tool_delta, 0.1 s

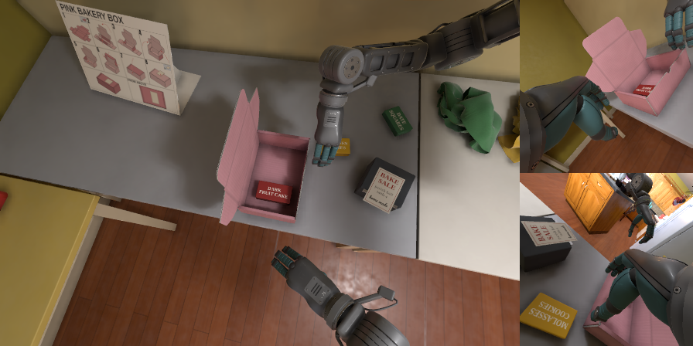R 128 630 284, -8 100 -2, -11 -3 -99, 84, tips 15 -3 124, 21 96 126, 4 96 125, -12 97 121. L 30 613 -22, -29 93 23, 70 37 -61, 49, tips 15 -15 124, 21 -79 125, 4 -79 125, -13 -79 122. Base. Camera 1545, -8 95 31, 100 9 0

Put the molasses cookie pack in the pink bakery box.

R533462502502505498501t500499500i500501500m500500500r500500500 L500500500500500500501t500500500i500500500m500500500 B500500500
